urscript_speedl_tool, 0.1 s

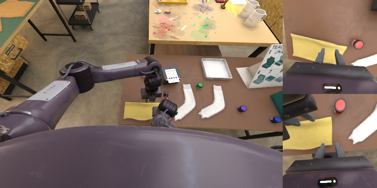R 114 673 199, 1 99 15, 100 0 -5, 34. L 54 664 289, 0 100 -4, 99 0 14, 34. Base. Camera 738, 0 89 45, 100 0 0

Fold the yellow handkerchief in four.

speedl(in_tool([-0.002, 0.006, 0.023, 0.00, 0.00, 0.00]), a=5) # right
rq_move(176) # right
speedl(in_tool([-0.017, 0.159, 0.045, 0.09, -0.17, 0.45]), a=5) # left
rq_move(176) # left
set_base([0.000, 0.000, 0.00])
